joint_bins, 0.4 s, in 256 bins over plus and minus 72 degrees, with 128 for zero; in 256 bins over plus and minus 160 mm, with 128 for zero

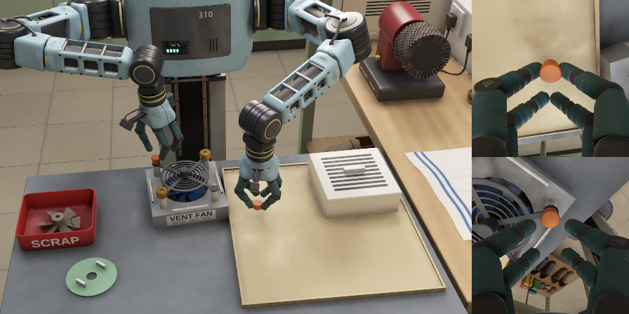R joints 104 43 -100 123 -78 81 40, 362 -95 113, -5 7 -100, -78 -63 -1, 29, tips 19 -22 131, 19 23 131, -19 21 130, -19 -20 130. L joints 100 26 -110 84 -76 79 -53, 502 112 54, -8 2 -100, -29 -96 0, 13, tips 19 15 131, 19 -15 131, -19 -9 129, -19 8 128. Torso joints 682. Base. Camera 1542 -82 977, -79 11 -61, 13 99 0

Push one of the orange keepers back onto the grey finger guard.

128 128 128 128 128 128 128 36 128 131 128 128 125 128 128 125 128 128 131 128 128 128 128 128 128 128 128 0 128 128 128 128 128 128 128 128 128 128 128 128 128 128 128 128
